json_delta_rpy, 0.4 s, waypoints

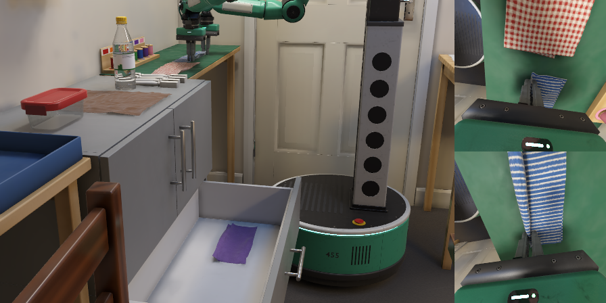R 609 -243 814, 4 0 -100, 100 0 4, 7. L 617 -47 814, 2 0 -100, 100 0 2, 3. Base. Camera 0 1989 1127, 21 -92 -32, -97 -22 0

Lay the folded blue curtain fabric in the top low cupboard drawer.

{"right": {"position": {"x": 6.9, "y": -0.5, "z": 23.6}, "rotation": {"roll": 0.0, "pitch": 1.2, "yaw": -0.5}, "grip": 0.04}, "left": {"position": {"x": 7.2, "y": 0.9, "z": 23.1}, "rotation": {"roll": -0.1, "pitch": 0.6, "yaw": 0.4}, "grip": 0.05}, "base": {"forward": 0.1, "left": -0.1, "turn_left": 0.0}}
